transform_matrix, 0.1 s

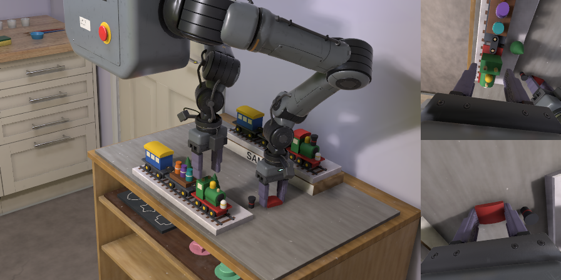R 354 -174 28, 0 0 -100, -98 18 0, 49. L 169 -101 147, 0 0 -100, 100 1 0, 52. Base. Camera -677 -1137 871, 58 70 -43, 78 -62 4
right matrix: -0.179 -0.984 -0.003 0.354 -0.984 0.179 -0.002 -0.174 0.002 0.003 -1.000 0.028; gripper: 0.049
left matrix: -0.005 1.000 -0.001 0.169 1.000 0.005 0.000 -0.101 0.000 -0.001 -1.000 0.147; gripper: 0.052
base: 0.000 0.000 0.000

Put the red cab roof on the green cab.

right matrix: -0.175 -0.984 -0.003 0.352 -0.984 0.175 -0.002 -0.173 0.002 0.002 -1.000 0.047; gripper: 0.042
left matrix: -0.006 1.000 -0.001 0.172 1.000 0.006 0.002 -0.090 0.002 -0.001 -1.000 0.154
